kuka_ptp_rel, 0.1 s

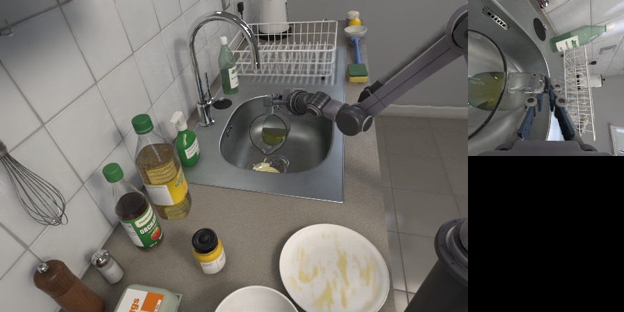R joints 35 30 145 -26 26 139, 495 -400 979, 63 -67 -40, -1 -51 86, 9. Camera 330 412 1479, 28 -70 -65, -95 -27 -12

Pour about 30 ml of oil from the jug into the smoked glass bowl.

GRIP(0.1)
